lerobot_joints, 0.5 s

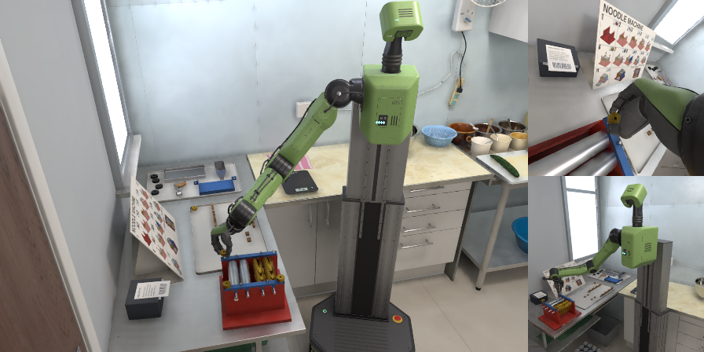R joints 19 36 69 -102 104, 421 -537 1011, 1 3 -100, -51 -86 -3, 18, tips 15 28 124, 23 61 125, 6 61 125, -10 43 56. Torso joints 934. Base. Camera 1554 -162 1973, -86 -17 -49, -17 98 -3
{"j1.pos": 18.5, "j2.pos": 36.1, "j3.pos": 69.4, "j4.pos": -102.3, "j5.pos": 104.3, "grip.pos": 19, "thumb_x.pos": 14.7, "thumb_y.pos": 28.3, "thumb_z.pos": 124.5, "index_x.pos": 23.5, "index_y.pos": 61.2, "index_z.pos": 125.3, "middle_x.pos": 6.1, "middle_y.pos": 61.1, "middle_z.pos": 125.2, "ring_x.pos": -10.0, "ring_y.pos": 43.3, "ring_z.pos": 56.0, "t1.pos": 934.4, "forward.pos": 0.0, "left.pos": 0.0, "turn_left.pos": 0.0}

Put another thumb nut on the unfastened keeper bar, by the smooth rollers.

{"j1.pos": 18.4, "j2.pos": 35.6, "j3.pos": 67.8, "j4.pos": -100.2, "j5.pos": 104.0, "grip.pos": 3, "thumb_x.pos": 15.4, "thumb_y.pos": 39.5, "thumb_z.pos": 121.9, "index_x.pos": 22.5, "index_y.pos": 55.5, "index_z.pos": 123.5, "middle_x.pos": 5.8, "middle_y.pos": 56.3, "middle_z.pos": 123.4, "ring_x.pos": -10.0, "ring_y.pos": 43.4, "ring_z.pos": 56.0, "t1.pos": 934.4, "forward.pos": 0.0, "left.pos": 0.0, "turn_left.pos": 0.0}
